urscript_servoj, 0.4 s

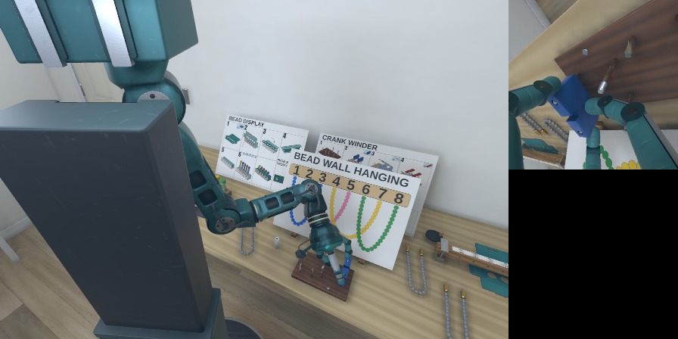R joints 66 10 87 -55 -95 -70, 118 -421 56, -16 -37 -91, 98 6 -19, 49, tips 0 -50 152, -1 -1 147, -40 23 152. Torso joints 799. Base. Camera -383 -235 738, 83 9 -56, 9 -100 -3
servoj([1.1596, 0.1823, 1.5182, -0.9622, -1.6506, -1.2207])
rq_move(170)
set_thumb([0.000, -0.050, 0.152])
set_index([-0.001, -0.001, 0.147])
set_middle([-0.040, 0.023, 0.152])
set_torso([0.799])
set_base([0.000, 0.000, 0.0000])

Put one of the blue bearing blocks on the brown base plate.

servoj([1.2292, 0.2614, 1.4499, -0.8392, -1.6978, -1.3614])
rq_move(196)
set_thumb([0.000, -0.043, 0.152])
set_middle([-0.032, 0.016, 0.151])
set_base([0.000, 0.000, 0.0006])
